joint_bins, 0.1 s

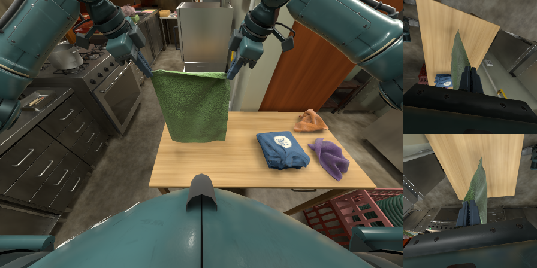R joints 97 32 -72 91 89 -91 -28, 532 -94 1215, 29 24 -93, -96 8 -28, 4. L joints 87 39 -56 93 84 -100 -36, 533 167 1221, 29 -25 -92, 96 8 28, 3. Torso joints 484. Base. Head 0 49. Camera 108 0 1410, 66 0 -75, 0 -100 0

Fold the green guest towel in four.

128 128 128 135 130 125 135 5 126 133 130 136 133 125 131 0 128 128 128 128 128 128
